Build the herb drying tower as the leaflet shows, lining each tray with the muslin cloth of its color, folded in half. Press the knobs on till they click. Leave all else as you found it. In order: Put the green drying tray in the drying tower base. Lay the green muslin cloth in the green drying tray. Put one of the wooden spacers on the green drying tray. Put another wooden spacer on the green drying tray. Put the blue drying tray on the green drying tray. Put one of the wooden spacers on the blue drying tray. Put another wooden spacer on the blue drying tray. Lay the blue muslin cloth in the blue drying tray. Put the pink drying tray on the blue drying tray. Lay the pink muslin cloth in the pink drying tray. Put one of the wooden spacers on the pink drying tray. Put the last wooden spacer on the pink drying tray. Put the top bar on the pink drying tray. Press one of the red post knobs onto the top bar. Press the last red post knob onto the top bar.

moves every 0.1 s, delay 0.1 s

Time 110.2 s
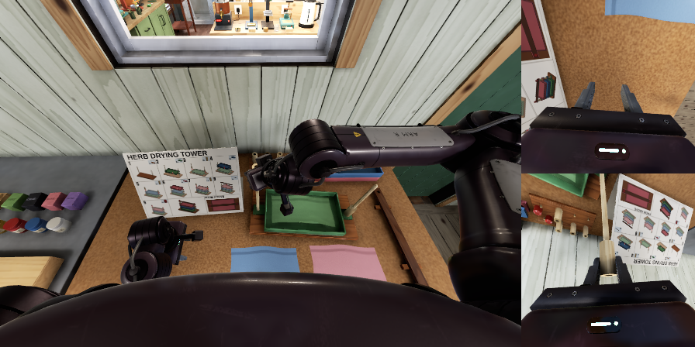C555 R496611328465572560413499450026e593555300 L437658280500600506501506400048e447612188 E500554

R500507499
R500507499
R500506499
R500506498
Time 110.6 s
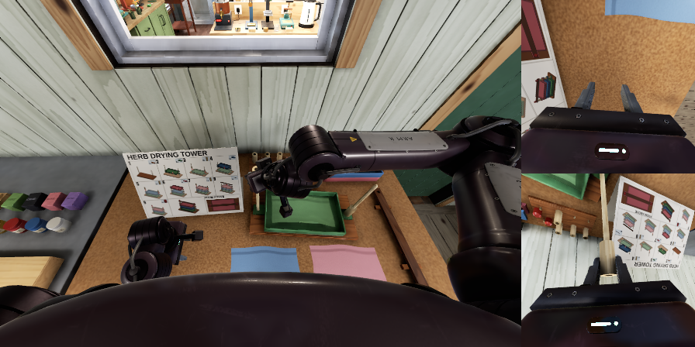C555 R496614328465572560413500450026e593558300 L437658280500600506501506400048e447612188 E500554

R500505498
R500504499501500500505
R500503499
R500502499
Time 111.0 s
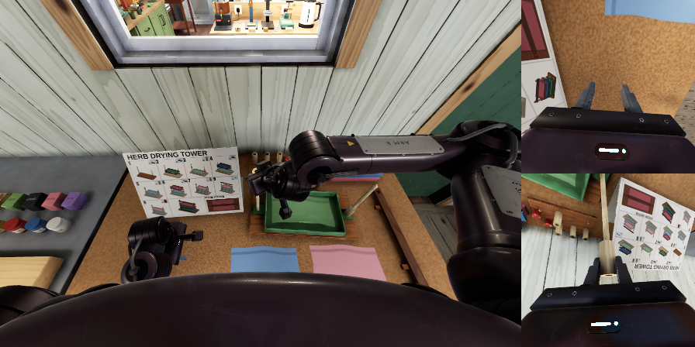C555 R496617328465572560413500450026e594559299 L437658280500600506501506400048e447612188 E500554

hold
hold
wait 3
R500503498
R500507498
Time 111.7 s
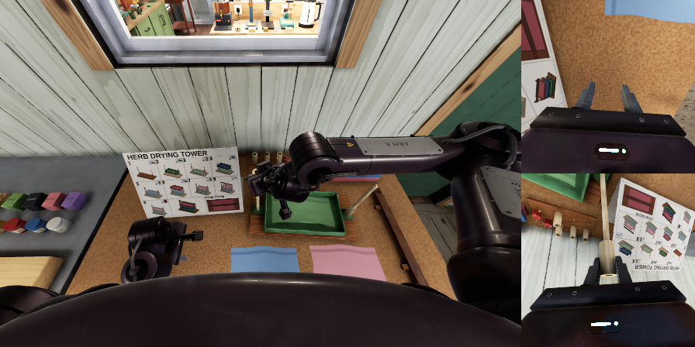C555 R496617328465572561413500450026e594560299 L437658280500600506501506400048e447612188 E500554

R500511499
R500516499e503505497
R500521499
R500524498
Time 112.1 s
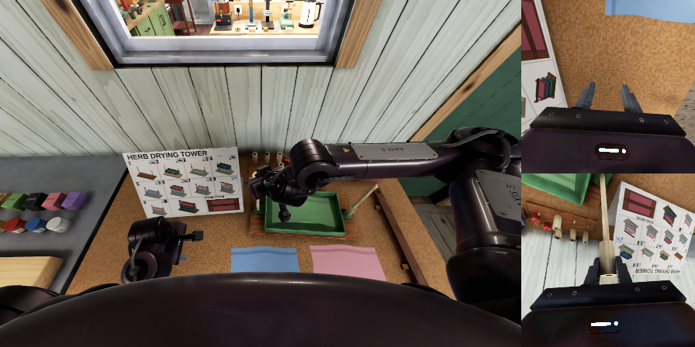C555 R496623328465572561413500450026e595562298 L437658280500600506501506400048e447612188 E500554

R500526498
R500526499
R500526499500499500500
R501526498e501504498
